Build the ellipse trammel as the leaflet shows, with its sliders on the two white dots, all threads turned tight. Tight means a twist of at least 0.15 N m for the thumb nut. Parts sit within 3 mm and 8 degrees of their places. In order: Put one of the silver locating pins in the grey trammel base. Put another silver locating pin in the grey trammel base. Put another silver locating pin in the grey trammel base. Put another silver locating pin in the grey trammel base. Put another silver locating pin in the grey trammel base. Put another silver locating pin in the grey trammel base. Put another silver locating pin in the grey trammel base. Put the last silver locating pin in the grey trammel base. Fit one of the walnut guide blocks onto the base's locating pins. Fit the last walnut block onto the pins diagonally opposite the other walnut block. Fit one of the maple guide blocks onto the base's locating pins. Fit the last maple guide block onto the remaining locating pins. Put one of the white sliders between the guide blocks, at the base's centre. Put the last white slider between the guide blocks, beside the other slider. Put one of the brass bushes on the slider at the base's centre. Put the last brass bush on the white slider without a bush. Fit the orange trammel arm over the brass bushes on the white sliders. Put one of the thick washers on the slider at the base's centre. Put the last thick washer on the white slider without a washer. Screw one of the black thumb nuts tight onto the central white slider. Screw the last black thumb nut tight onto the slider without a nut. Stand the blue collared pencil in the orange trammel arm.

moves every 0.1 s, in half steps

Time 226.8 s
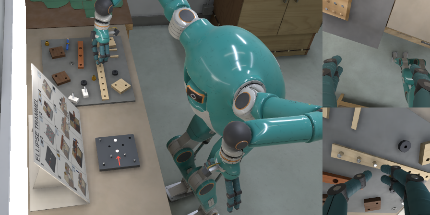C547 R463817615492597478560486421016t500483646i512516647m488516647e510746689 L569773435501600500454500589126t500575645i512426647m488426647e639724460

hold
hold
hold
R500512500
R500524500
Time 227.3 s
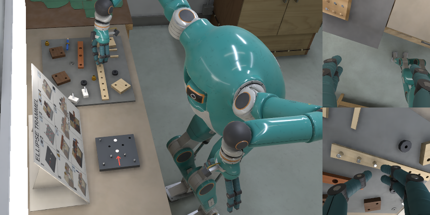C547 R463818615492597478560487421016t500483646i512516647m488516647e509746689 L569773435501600500454500589126t500575645i512426647m488426647e639724460

R500526500
R500520500
R500512500
hold
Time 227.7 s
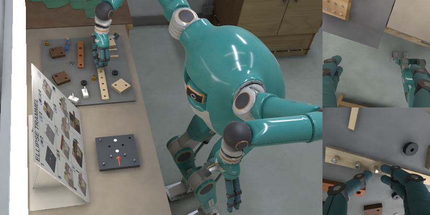C547 R463823615492597478560487421016t500483645i512516647m488516647e508746688 L569773435501600500454500589126t500575645i512426647m488426647e639724460

hold
Rt500504500i500496500m500495500
Rt500505500i500495500
Rt500505500i500495500m500495500
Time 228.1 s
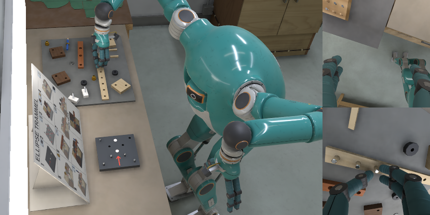C547 R463823615492597478560487421008t500487645i512513647m488512647e508746688 L569773435501600500454500589126t500575645i512426647m488426647e639724460

Rt500505500i500495500m500494500
Rt500505500i500495500m500494500
Rt500505500i500495500m500494500
Rt500501499i500499499m500499499
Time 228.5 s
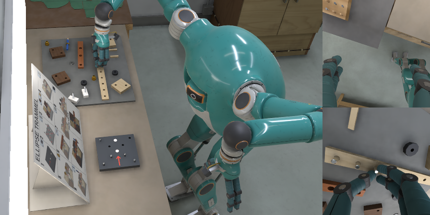C547 R463823615492597478560487421000t500491646i512510647m488506647e508746688 L569773435501600500454500589126t500575645i512426647m488426647e639724460

Rt500503498i500496498m500498498
hold
Ri500495498m500498499
Rt500503499
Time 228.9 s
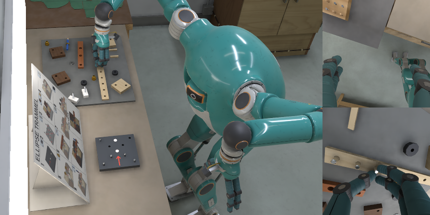C547 R463823615492597478560487421000t500491645i512510647m488505645e508746688 L569773435501600500454500589126t500575645i512426647m488426647e639724460

hold
hold
hold
hold
R500490500
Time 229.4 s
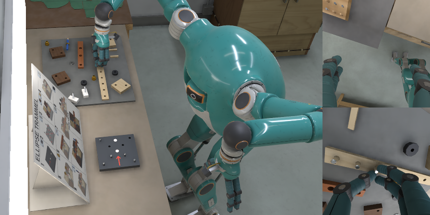C547 R463823615492597478560487421000t500492645i512510647m488504645e508746688 L569773435501600500454500589126t500575645i512426647m488426647e639724460

R500478500
R502466494
R504456483
R508460457
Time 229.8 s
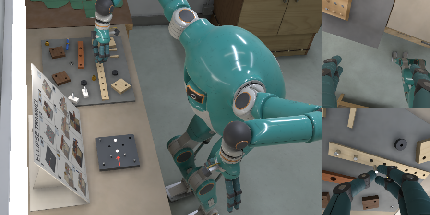C547 R463815612492597477559487421000t500492645i512510647m488504645e509746688 L569773435501600500454500589126t500575645i512426647m488426647e639724460

R513470430
R516482411
R518490399
R519496395498500499500e425492428
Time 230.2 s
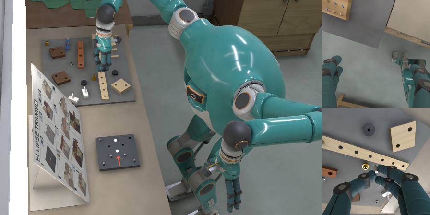C547 R467811592493597478559486421000t500492645i512510647m488504645e495745678 L569773435501600500454500589126t500575645i512426647m488426647e639724460

R518498397e430488419
R518496397e435488413
R520498396498500499500e440492407
R519498395e448490400
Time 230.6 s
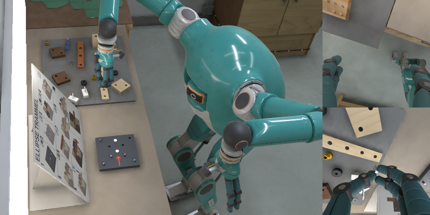C547 R471811569493597477559486421000t500492645i512510647m488504645e481743659 L569773435501600500454500589126t500575645i512426647m488426647e639724460

R518498397498500499500
R518498397
R519498395498500499500
R520498396e481496394
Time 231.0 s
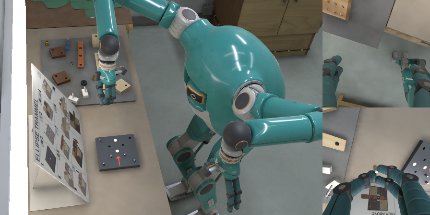C547 R475810546494597477559485421000t500492645i512510647m488504645e472742636 L569773435501600500454500589126t500575645i512426647m488426647e639724460

R520498396498500499500e490492394
R518498397
R519500398
R519504401497500500500
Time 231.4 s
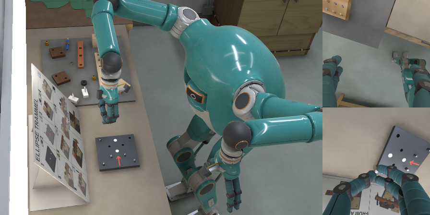C547 R479810523495597477559484421000t500492645i512510647m488504645e471742612 L569773435501600500454500589126t500575645i512426647m488426647e639724460

R516512408
R513526427498500499500e513516427
R509536450
R504536474
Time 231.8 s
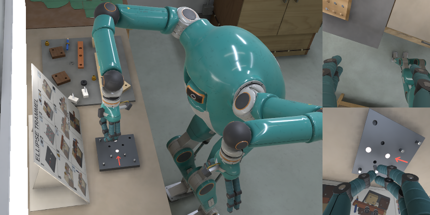C547 R482815509495597477559484421000t500492645i512510647m488504645e473746596 L569773435501600500454500589126t500575645i512426647m488426647e639724460

R501532493
R500520500
hold
hold
hold
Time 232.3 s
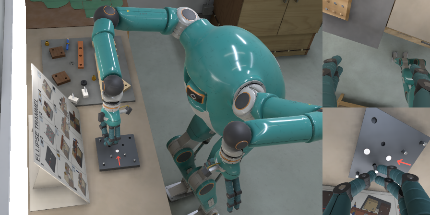C547 R482820508495597476559483421000t500492645i512510647m488504645e473748595 L569773435501600500454500589126t500575645i512426647m488426647e639724460

hold
R500502500
R498504499
hold
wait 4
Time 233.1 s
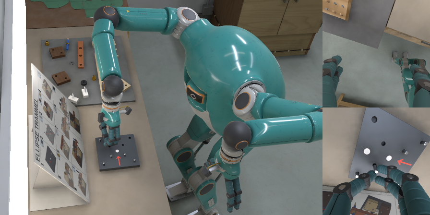C547 R482820508495597476559483421000t500492645i512510647m488504645e473749594 L569773435501600500454500589126t500575645i512426647m488426647e639724460

R500504500
R500506500
R500506500
R500506500
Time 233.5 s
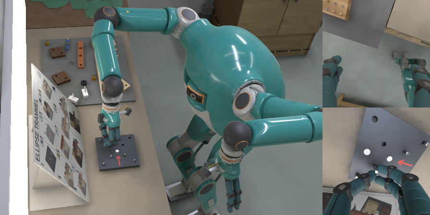C547 R482821508495597476559483421000t500492645i512510647m488504645e473749594 L569773435501600500454500589126t500575645i512426647m488426647e639724460

R500506500
R500506500
R500504500
hold
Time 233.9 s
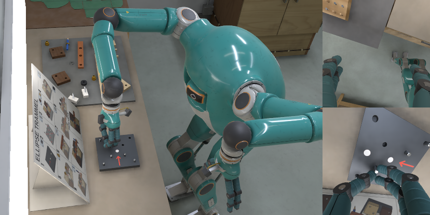C547 R482823508495597476559483421000t500492645i512510647m488504645e473750594 L569773435501600500454500589126t500575645i512426647m488426647e639724460

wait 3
R500504500
R500508500t500501499
Rt500501500i500499500
Rt500499500i500501500m500501500
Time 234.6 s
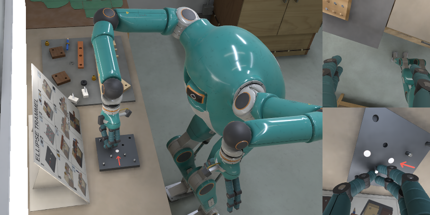C547 R482823508495597476559483421000t500492645i512510647m488504645e473751594 L569773435501600500454500589126t500575645i512426647m488426647e639724460

Rt500498500i500502500m500503500
Rt500496500i500503500m500504500
Rt500495500i500504499m500505500
Rt500492501i500505500m500508501
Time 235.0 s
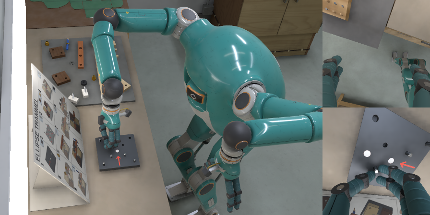C547 R482823508495597476559483421004t500489644i512513647m488508645e473751594 L569773435501600500454500589126t500575645i512426647m488426647e639724460

Rt500491501i500503500m500507501
Rt500492501m500506501
Rt500493502
Rt500494502
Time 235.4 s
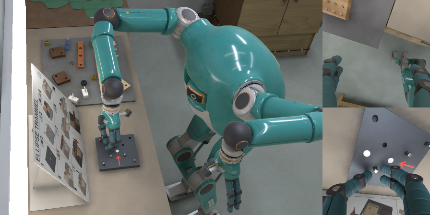C547 R482823508495597476559483421015t500483645i512516647m488515646e473750594 L569773435501600500454500589126t500575645i512426647m488426647e639724460

hold
hold
R499486502
R499468504
R496454520t500501500
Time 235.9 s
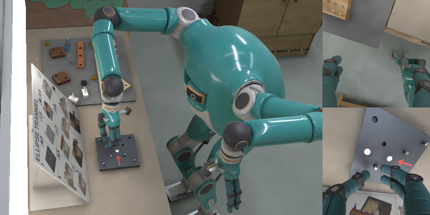C547 R482820508495597476559483421019t500479646i512516647m488515646e473749595 L569773435501600500454500589126t500575645i512426647m488426647e639724460

R492452546t500504500e495466546
R486462572t500504499e490468573
R483478593e488480590
R481490602502500501500e491488603
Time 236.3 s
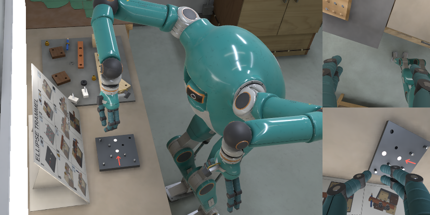C547 R479812523495597476559483421016t500482645i512516647m488515646e471743610 L569773435500600500454500589126t500575645i512426647m488426647e639724460

R481494605e498490604
R481496605502500501500
R480496607
R480498607
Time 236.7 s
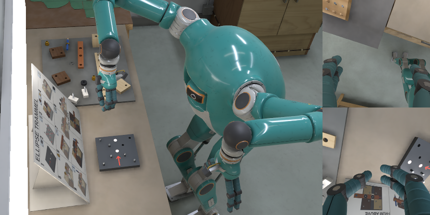C547 R475810546494597476559484421015t500483645i512516647m488515646e472742634 L569773435500600500454500589126t500575645i512426647m488426647e639724460

R480498607502500501500
R481496605e538500603
R483496606e547498601
R481496605
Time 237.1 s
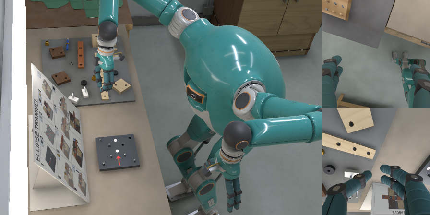C547 R471809570493597476559485421015t500483645i512516647m488515646e480742658 L569773435500600500454500589126t500575645i512426647m488426647e639724460

R481498605
R481496605502500501500
R481496605
R481496605
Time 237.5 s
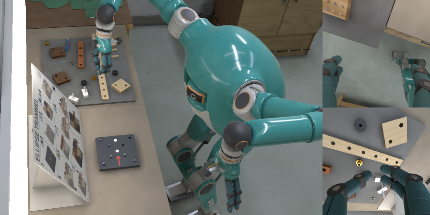C547 R466809594492597476559485421015t500483645i512516647m488515646e495745678 L569773435500600500454500589126t500575645i512426647m488426647e639724460

R481496605503500500500
R481502602
R480508597502500501500e566514543
R485522579
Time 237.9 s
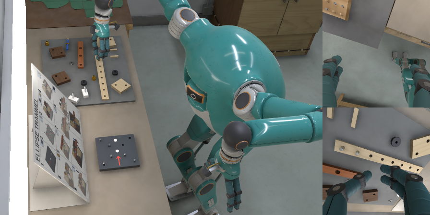C547 R462809616492597477559486421015t500483645i512516647m488515646e511747690 L569773435500600500454500589126t500575645i512426647m488426647e639724460

R489534556
R492538530
R498534509
R502520501
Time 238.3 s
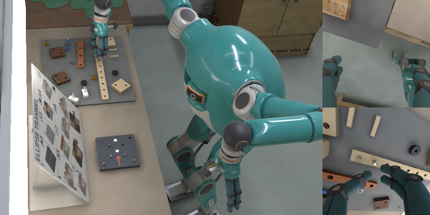C547 R461817624492597478559486421015t500483645i512516647m488515646e516747692 L569773435501600500454500589126t500575645i512426647m488426647e639724460

R500506500
hold
hold
hold
R500512500
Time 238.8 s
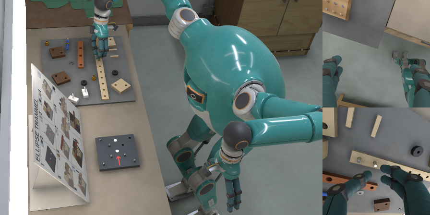C547 R461818624492597478559487421015t500483645i512516647m488515646e516747692 L569773435501600500454500589126t500575645i512426647m488426647e639724460

R500524500
R500526500
R500520500
R500510500
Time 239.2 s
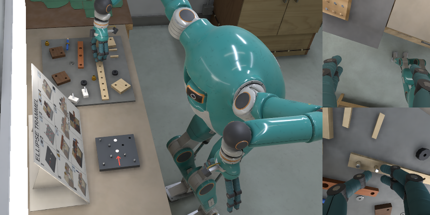C547 R461822624492597478559487421015t500483645i512516647m488515646e514747692 L569773435501600500454500589126t500575645i512426647m488426647e639724460

R500504500
Rt500503500i500496500m500497500
Rt500504500i500495500m500496500
Ri500495500
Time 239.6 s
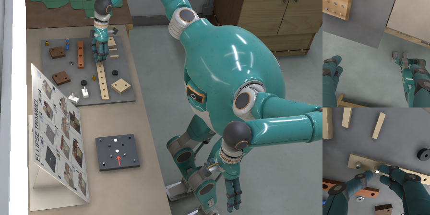C547 R461823625492597478559487421009t500486645i512512647m488513646e514747691 L569773435501600500454500589126t500575645i512426647m488426647e639724460

Rt500504501i500495500m500496501
Rt500504501i500495500m500496501
Rt500504500i500495500m500495500
Rt500503500i500499500m500494500
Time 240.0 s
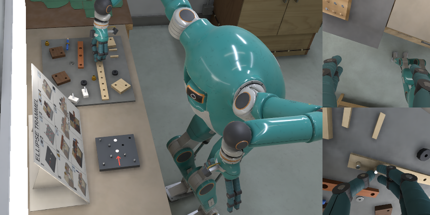C547 R461823624492597478559487421002t500489646i512509648m488508647e514747691 L569773435501600500454500589126t500575645i512426647m488426647e639724460

Rt500503499i500497499m500498499
Rt500504498i500495498m500498499
hold
Rt500505498i500493497m500498499
